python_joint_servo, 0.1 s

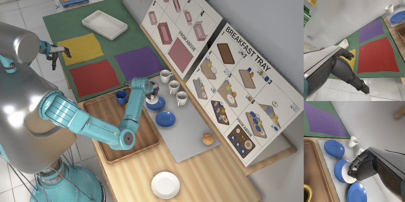R joints 29 29 -22 94 22 -72 23, 551 -278 108, 0 0 -100, 100 -1 0, 6, tips 16 35 124, 21 53 124, 4 59 125. L joints 16 21 -13 136 13 -105 24, 413 219 201, 0 0 -100, -100 0 0, 96, tips 15 12 123, 21 -106 124, 4 -106 125. Torso joints 362. Base. Camera -337 -915 1392, 52 37 -77, 57 -82 -1
right.servo_j([0.510, 0.510, -0.377, 1.648, 0.387, -1.252, 0.394])
right.gripper.move(0.006)
right.move_thumb(0.016, 0.035, 0.124)
right.move_index(0.021, 0.053, 0.124)
right.move_middle(0.004, 0.059, 0.125)
left.servo_j([0.276, 0.361, -0.221, 2.373, 0.221, -1.831, 0.422])
left.gripper.move(0.096)
left.move_thumb(0.015, 0.012, 0.123)
left.move_index(0.021, -0.106, 0.124)
left.move_middle(0.004, -0.106, 0.125)
torso.move(0.362)
base.move(0.000, 0.000, 0.000)

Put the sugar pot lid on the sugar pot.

right.servo_j([0.506, 0.447, -0.426, 1.707, 0.315, -1.310, 0.449])
right.gripper.move(0.000)
right.move_thumb(0.015, 0.043, 0.122)
right.move_index(0.020, 0.050, 0.123)
right.move_middle(0.004, 0.053, 0.123)
